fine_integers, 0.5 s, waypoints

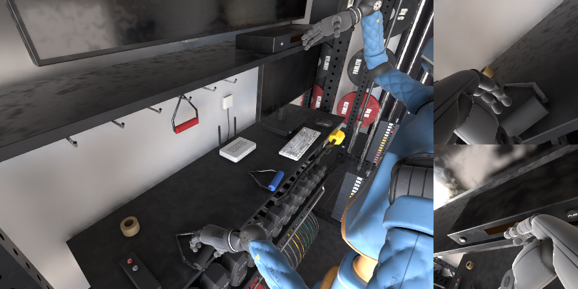R 438 -166 594, -6 89 -44, 98 -5 -22, 96, tips 17 -13 122, 29 106 124, 6 107 125, -18 107 121. L 438 471 36, 24 13 -96, -95 -19 -26, 47, tips 17 -15 123, 27 -80 125, 6 -78 125, -15 -79 121. Camera 98 757 722, 59 -60 -54, -73 -68 -4
43775,-16569,59448,-16331,-13594,-7792,9600,1683,-1268,12194,2906,10594,12350,560,10698,12462,-1797,10677,12109,43757,47135,3551,-22410,18141,-1498,4719,1689,-1507,12338,2651,-7952,12501,560,-7801,12458,-1541,-7857,12139

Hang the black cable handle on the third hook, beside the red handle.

43806,-16630,59437,-16328,-13595,-7802,9600,1682,-1267,12195,2905,10594,12350,560,10697,12462,-1797,10676,12109,44041,47360,2052,-22480,18028,-1486,3098,1695,-2212,12340,2504,-6860,12502,560,-6831,12457,-1397,-6773,12141
